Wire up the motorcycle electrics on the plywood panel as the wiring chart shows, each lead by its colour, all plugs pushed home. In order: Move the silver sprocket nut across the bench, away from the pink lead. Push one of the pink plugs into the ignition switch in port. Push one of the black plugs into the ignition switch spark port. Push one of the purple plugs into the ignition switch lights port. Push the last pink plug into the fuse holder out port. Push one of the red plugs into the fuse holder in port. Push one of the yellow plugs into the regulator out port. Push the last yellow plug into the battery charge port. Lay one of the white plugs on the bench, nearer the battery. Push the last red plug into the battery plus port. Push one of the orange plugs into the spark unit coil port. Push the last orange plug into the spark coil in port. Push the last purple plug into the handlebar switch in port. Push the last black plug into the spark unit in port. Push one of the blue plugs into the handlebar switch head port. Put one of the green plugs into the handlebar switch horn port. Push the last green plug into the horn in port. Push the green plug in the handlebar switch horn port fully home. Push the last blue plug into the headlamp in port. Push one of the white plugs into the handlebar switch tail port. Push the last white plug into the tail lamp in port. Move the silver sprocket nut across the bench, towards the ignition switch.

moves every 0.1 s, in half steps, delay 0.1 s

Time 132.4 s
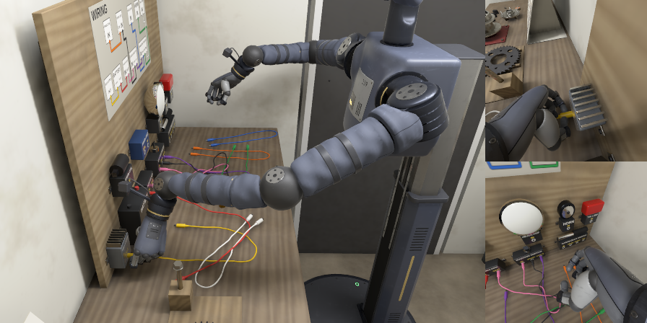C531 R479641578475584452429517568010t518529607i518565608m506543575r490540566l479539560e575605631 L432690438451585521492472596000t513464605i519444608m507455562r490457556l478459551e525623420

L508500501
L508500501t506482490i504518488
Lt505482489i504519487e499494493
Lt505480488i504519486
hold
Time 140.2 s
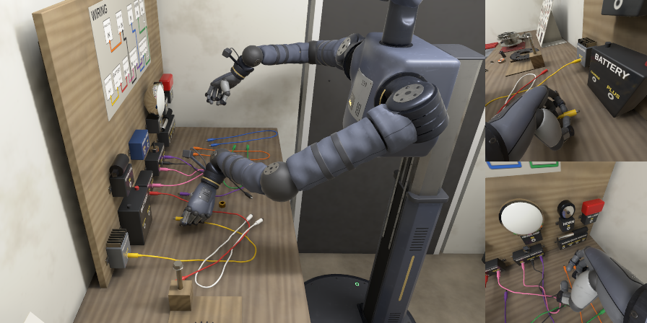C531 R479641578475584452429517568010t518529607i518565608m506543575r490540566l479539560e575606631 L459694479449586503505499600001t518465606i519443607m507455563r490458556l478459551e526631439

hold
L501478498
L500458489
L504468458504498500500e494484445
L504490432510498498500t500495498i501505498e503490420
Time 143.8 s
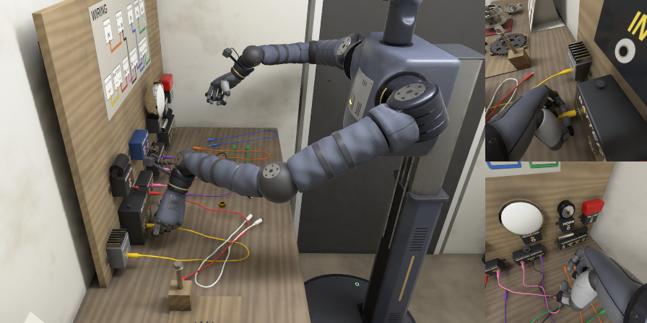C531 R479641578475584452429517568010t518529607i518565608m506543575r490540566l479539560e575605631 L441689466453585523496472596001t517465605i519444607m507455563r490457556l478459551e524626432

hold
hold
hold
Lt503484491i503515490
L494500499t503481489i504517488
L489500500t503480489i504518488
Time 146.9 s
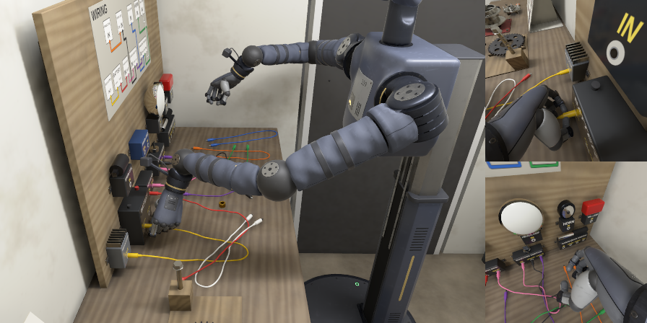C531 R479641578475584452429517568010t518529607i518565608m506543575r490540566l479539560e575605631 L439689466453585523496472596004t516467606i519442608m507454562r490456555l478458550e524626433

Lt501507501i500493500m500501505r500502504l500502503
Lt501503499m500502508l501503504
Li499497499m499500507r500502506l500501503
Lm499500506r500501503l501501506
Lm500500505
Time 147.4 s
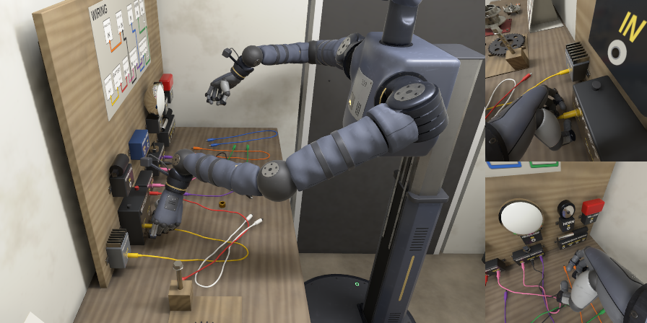C531 R479641578475584452429517568010t518529607i518565608m506543575r490540566l479539560e575605631 L439689466453585523496472596011t517472606i518435608m506456570r490459561l478460555e524626433

Lr500500502
hold
Lr500500502l500500501
L503498499r500500502
L510490498r500500502
L518480495e501494470
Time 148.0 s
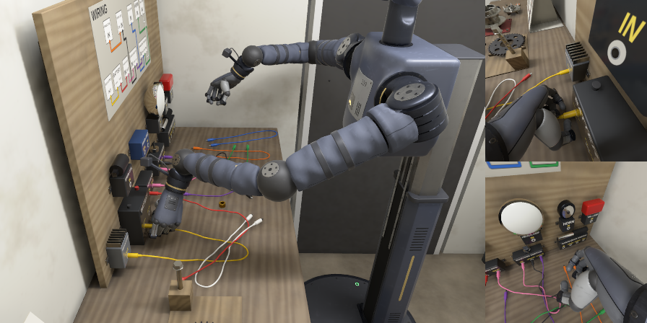C531 R479641578475584452429517568010t518529607i518565608m506543575r490540566l479539560e575605631 L440689466453585523496472596011t517471606i518435607m506456574r490459565l479461560e524626432

L527466494
L534450493500502500500
L541430496503508499500r500501501
L545414498504514500500
L548410500508524501500e509472427
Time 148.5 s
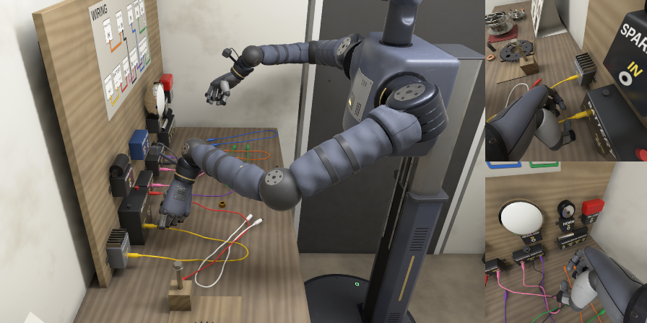C531 R479641578475584452429517568010t518529607i518565608m506543575r490540566l479539560e575605631 L448677465453585524498472596011t517471606i518435607m506456574r490460566l479461560e525625421

L550416501511532500500
L550428501510536498500
L547438503511536496500
L544446504511536496500
L542454504510538498500
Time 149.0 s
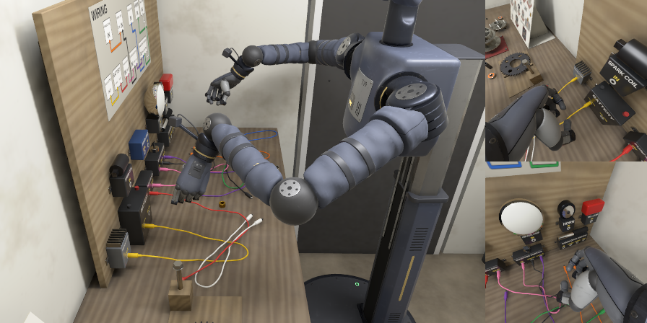C531 R479641578475584452429517568010t518529607i518565608m506543575r490540566l479539560e575605631 L462656466463582543525464590011t517471606i518435607m506456574r490460566l479461560e530618403

L542460504508538497500
L541466505506536496500e518480460
L540472505506536496500
L539476506506538496500
L537480506503538497500
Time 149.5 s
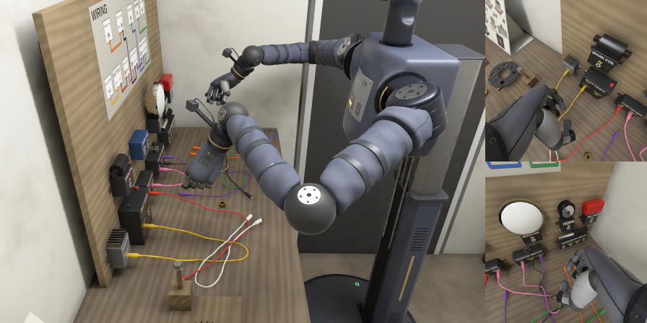C531 R479641578475584452429517568010t518529607i518565608m506543575r490540566l479539560e575605631 L474645468483579559553457573011t517471606i518435607m506456574r490460566l479461560e535614391

L535484505503538499500
L535488505502538501500
L537492506502536501500
L534496507499536502500
L532498506498536504500
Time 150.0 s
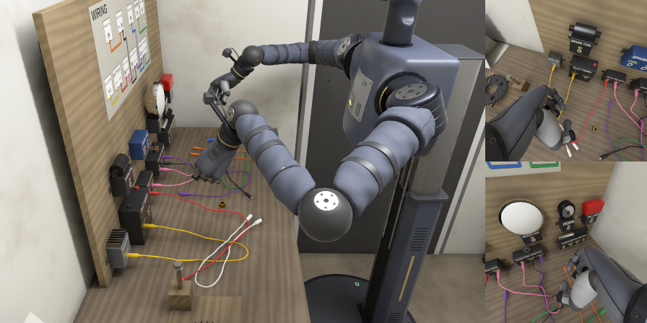C531 R479641578475584452429517568010t518529607i518565608m506543575r490540566l479539560e575605631 L486641470507578562576456547011t517471606i518435607m506456574r490460566l479461560e541612383

L532502506499536506500
L532506506499536508500e517494481
L531508505499536508500
L530510507498536510500
L528516506499536513500
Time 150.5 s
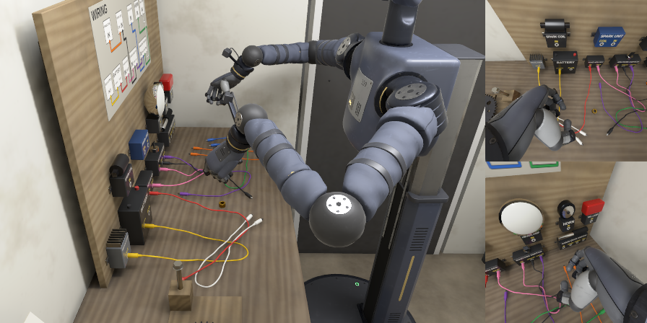C531 R479641578475584452429517568010t518529607i518565608m506543575r490540566l479539560e575605631 L495643472522581555591462518011t517471606i518435607m506456574r490460566l479461560e546611379

L527518508501534513500
L526522505501532513500
L526524505502534516500
L524528506503534517500
L524530506505532518500
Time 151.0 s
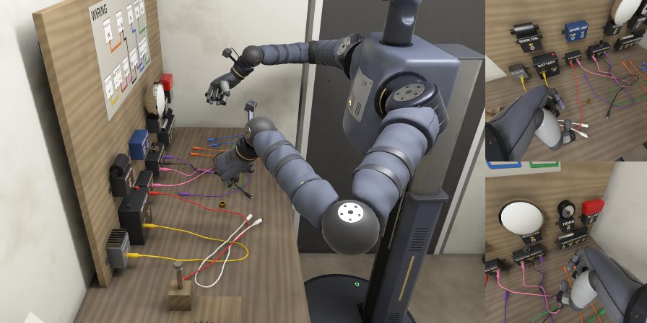C531 R479641578475584452429517568010t518529607i518565608m506543575r490540566l479539560e575605631 L503649473527584547596476487011t517471606i518435607m506456574r490460566l479461560e552614376

L524534506506530516500
L522538505508530517500
L518542504510532517500
L518546504510532517500
L518552504510530517500
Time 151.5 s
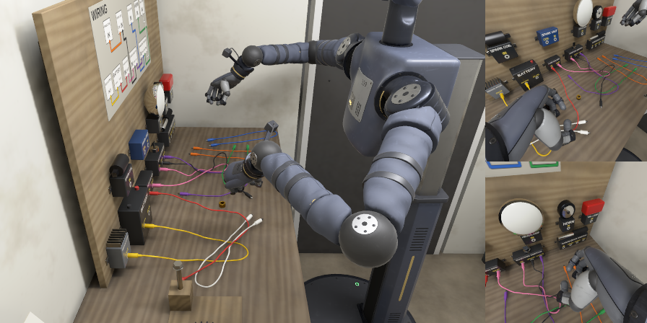C531 R479641578475584452429517568010t518529607i518565608m506543575r490540566l479539560e575605631 L508659475527586544590494457011t517471606i518435607m506456574r490460566l479461560e559617373

L515558505512530518500e515510496
L514566504512530516500
L512572503513530515500
L508572501513526515500
L504564500511520514500
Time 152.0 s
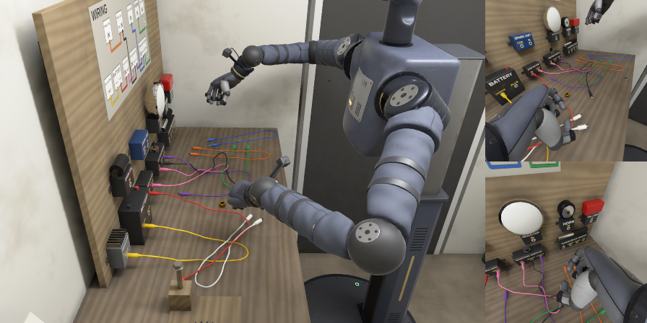C531 R479641578475584452429517568010t518529607i518565608m506543575r490540566l479539560e575605631 L512677476527585546574513434011t517471606i518435607m506456574r490460566l479461560e561622374

L503550499507514508500
L502534501506510505500
L502518501503506503500
hold
hold
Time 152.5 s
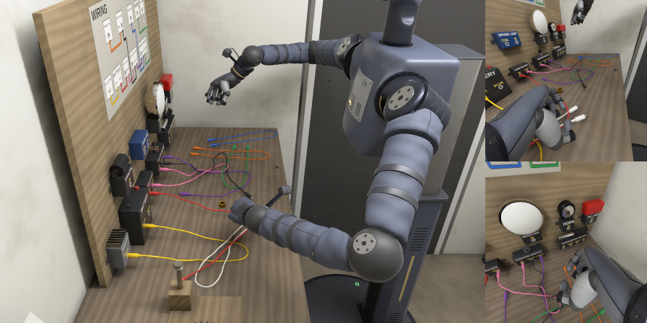C531 R479641578475584452429517568010t518529607i518565608m506543575r490540566l479539560e575605631 L513687476526584548566521428011t517471606i518435607m506456574r490460566l479461560e563628377

hold
hold
L504500511499506502500
L508502521497514503500
L510506526496522505500
L508508526495528506500
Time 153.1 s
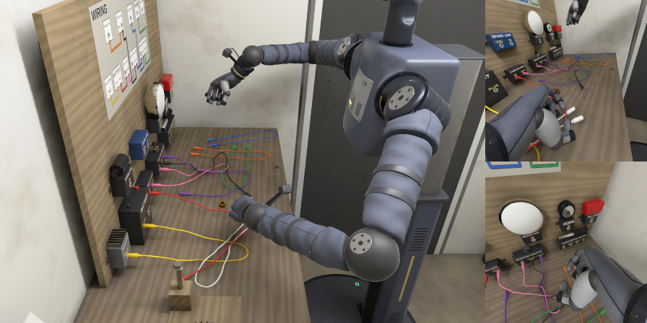C531 R479641578475584452429517568010t518529607i518565608m506543575r490540566l479539560e575605631 L514687479528585545561521423011t517471606i518435607m506456574r490460566l479461560e560630379

L508512521497530507500
L506514516497530507500
L505520513497528507500
L504528511498524505500
L502532505498514504500
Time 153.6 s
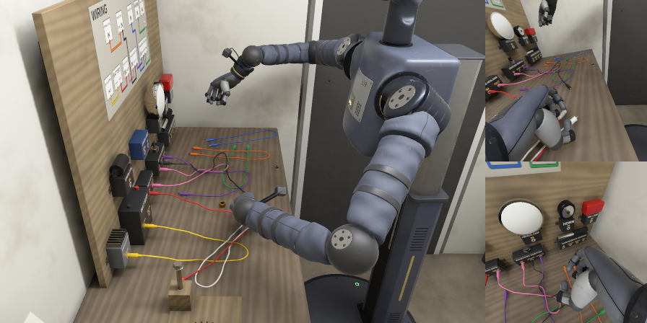C531 R479641578475584452429517568010t518529607i518565608m506543575r490540566l479539560e575605631 L516691484533588534538521410011t517471606i518435607m506456574r490460566l479461560e555633386

L502530501e495508511
L503524499
L501518498500500500500
L500514500
L500510500
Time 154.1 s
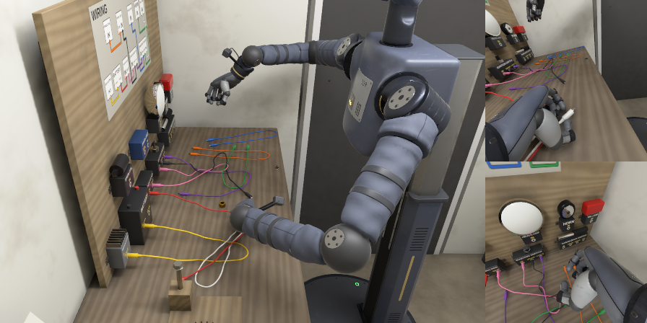C531 R479641578475584452429517568010t518529607i518565608m506543575r490540566l479539560e575605631 L516698484534589532532521408011t517471606i518435607m506456574r490460566l479461560e554636389

L500508500
Lt500496500i500504500
Lt499495500
Li500505500
Lt499496500i501505500
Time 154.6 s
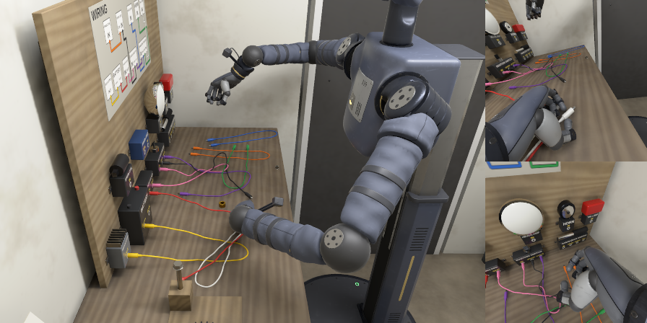C531 R479641578475584452429517568010t518529607i518565608m506543575r490540566l479539560e575605631 L516699484534589531532520407008t519470606i518438608m507456574r490460566l479461560e553636390

Li501505500
Lt499497500i501505500
Lt499500500i500501500
Lt499497498i500503498m500500499r500499499l500500499
Lt499492496i501507495m500500497r500500497l501500497
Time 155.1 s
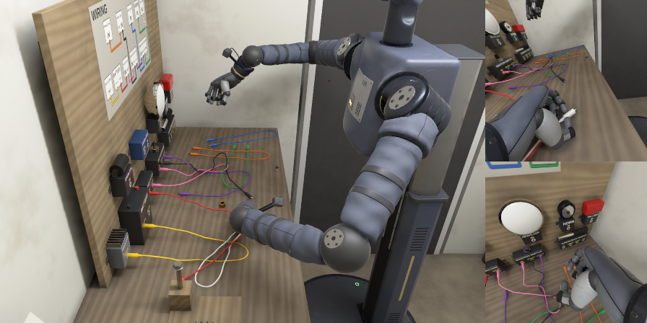C531 R479641578475584452429517568010t518529607i518565608m506543575r490540566l479539560e575605631 L516699484534589531532520407003t519468606i519443608m507456574r490460566l479461560e554637390

Lt500489495i502510494
Lm500500497r500500497l501499497
Lt500489495i502511495m500500497r500500497
Lm500500497r500500497l500500498
Li502511494m500500497r500500497l500500498
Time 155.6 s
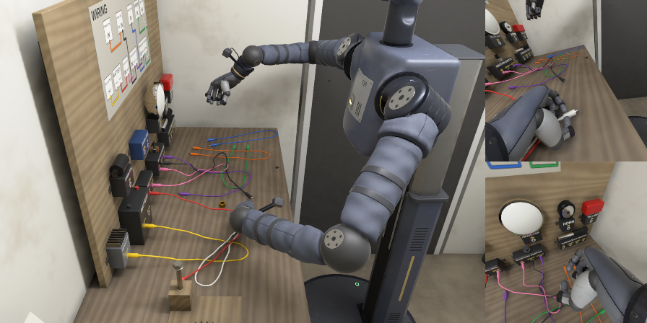C531 R479641578475584452429517568010t518529607i518565608m506543575r490540566l479539560e575605631 L516699484534589531532521408001t518466606i519444607m507456569r490460562l479460555e554637390

Lm500500497r500500497l500500498
L502498501
L502492501t501489494m500500497r500499498l500499498
L500484500t501490495i500509495
L500478500t501494497i499506497m500499498r499499498l500499498
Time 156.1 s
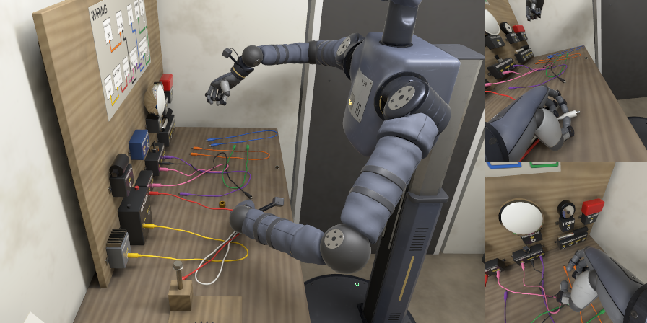C531 R479641578475584452429517568010t518529607i518565608m506543575r490540566l479539560e575605631 L516698484534589532532521408001t518466606i520444608m507456564r491460558l479459552e554636389

L500472500t501495497i500505497r499499499
L500470500l500499499
L500480500t501495498i501505497r500498499
hold
hold
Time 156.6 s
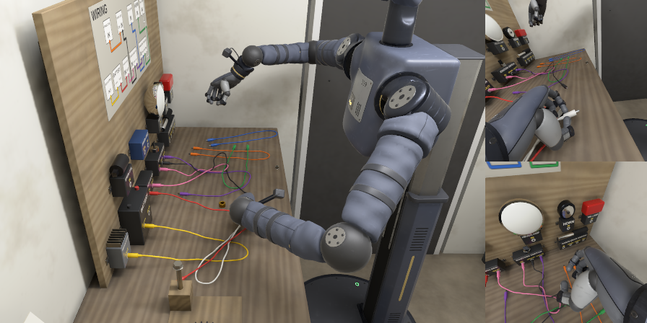C531 R479641578475584452429517568010t518529607i518565608m506543575r490540566l479539560e575605631 L516692484533589532532521408001t518466606i519444608m507455563r490458556l478458551e553634387

hold
hold
L497496503496492498500
L492492503493482497500
L488488503491474496500
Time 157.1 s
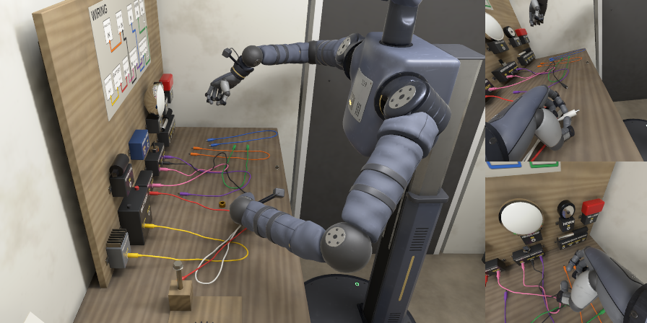C531 R479641578475584452429517568010t518529607i518565608m506543575r490540566l479539560e575605631 L516692485533589531534520408001t518466606i519444608m507455563r490457556l478458551e553633387

L483486503489468495500
L481486503489466495500
L480486500490466493500
L479490497489466491500
L479490497489464491500
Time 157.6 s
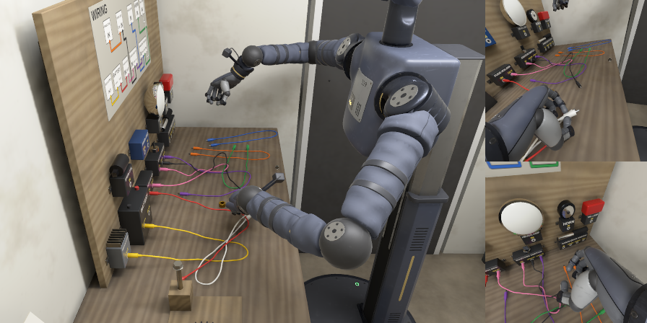C531 R479641578475584452429517568010t518529607i518565608m506543575r490540566l479539560e575605631 L511688485529590532563507422001t518466606i519444608m507455563r490457556l478458551e551628384

L479492497491464491500
L480494495493464492500
L481492494493464492500
L479492493493464490500e502508505
L481494494495464491500e501508507
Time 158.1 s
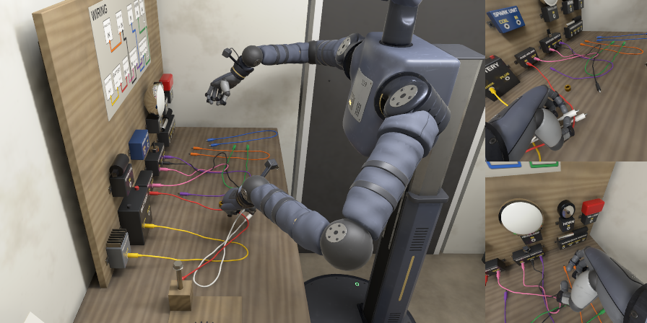C531 R479641578475584452429517568010t518529607i518565608m506543575r490540566l479539560e575605631 L505686484525591534585496448001t518466606i519444608m507455563r490457556l478458551e552630385

L479496493495464491500
L480496491495464491500
L480496491497464492500
L481496489499464493500
L481498489499464493500
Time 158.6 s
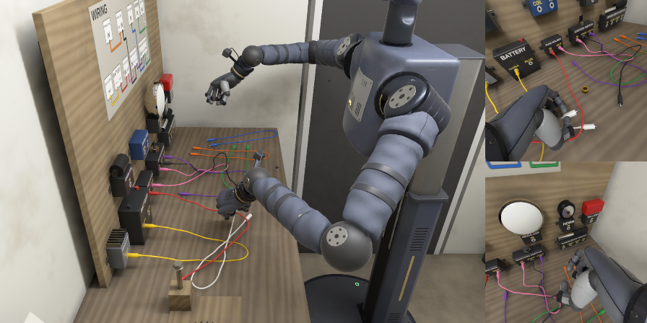C531 R479641578475584452429517568010t518529607i518565608m506543575r490540566l479539560e575605631 L499685481520590539597487480001t518466606i519444608m507455563r490457556l478458551e554634387

L481498489499464493500
L481498489498464495500
L482498487500464496500
L482498487501464498500
L482500487499464497500e498514514
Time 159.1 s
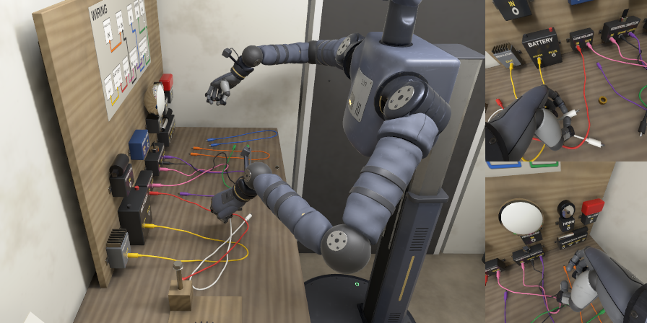C531 R479641578475584452429517568010t518529607i518565608m506543575r490540566l479539560e575605631 L493684478511589545597481514001t518466606i519444608m507455563r490457556l478458551e555639391

L482500487499462497500e497512516
L482500487500462500500e499514517
L482500486499464502500
L482500486499464502500
L483502484499462502500
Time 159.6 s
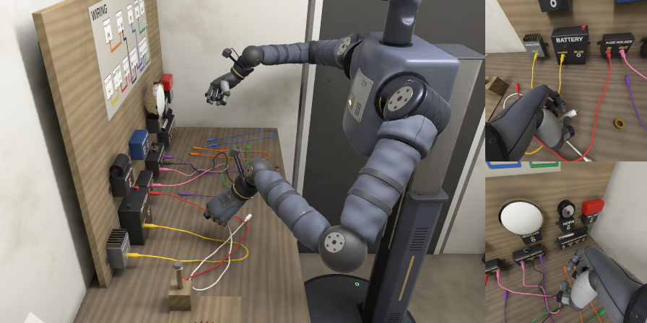C531 R479641578475584452429517568010t518529607i518565608m506543575r490540566l479539560e575605631 L487684475495589546586481547001t518466606i519444608m507455563r490457556l478458551e554643396

L483502484497462501500
L482502486497464503500
L484504486496464505500
L485504485496464505500
L483504484496464505500e489510530
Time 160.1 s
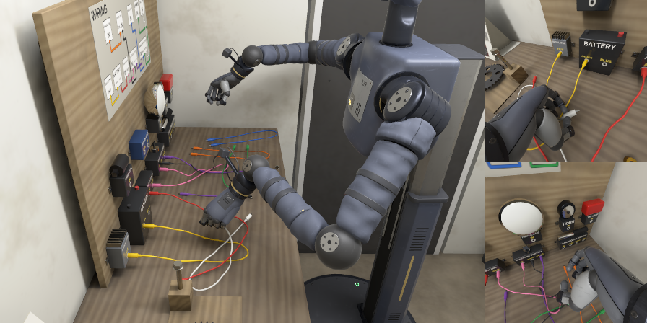C531 R479641578475584452429517568010t518529607i518565608m506543575r490540566l479539560e575605631 L482685470478589539565484574001t518466606i519444608m507455563r490457556l478458551e554648404

L483506484494464504500e488508532
L483506484492464503500e488510536
L486506483492464503500e489510539
L486508483492464503500e487508538
L484510482492464503500
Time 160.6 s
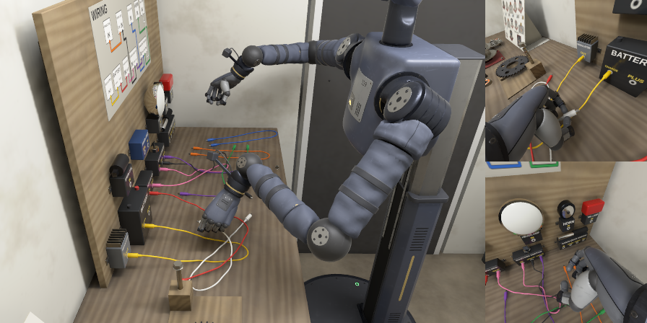C531 R479641578475584452429517568010t518529607i518565608m506543575r490540566l479539560e575605631 L477687465464590523536490593001t518466606i519444608m507455563r490457556l478458551e550650413

L484510482492464503500
L486512483492464503500
L487516481490464502500
L486520478491466500500
L484528477494478499500
